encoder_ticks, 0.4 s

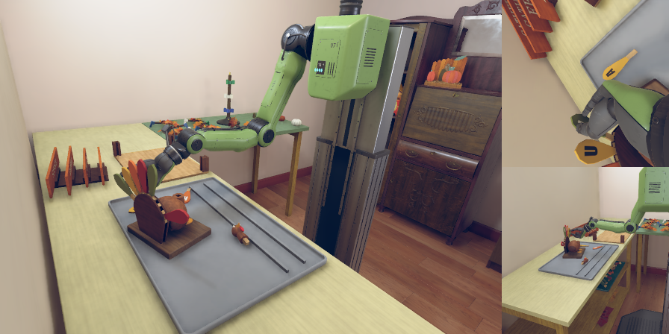R joints 18 4 80 -40 161, 691 -211 141, 98 18 4, 10 -33 -94, 9, tips 16 30 124, 15 62 125, 6 46 63, -10 43 56. Torso joints 769. Base. Camera 906 567 495, -61 -70 -37, -77 64 6
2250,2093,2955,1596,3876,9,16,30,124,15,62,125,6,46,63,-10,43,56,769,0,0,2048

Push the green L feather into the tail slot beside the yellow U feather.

2249,2090,2955,1597,3874,0,17,45,120,18,48,120,6,46,63,-10,43,56,769,0,0,2048
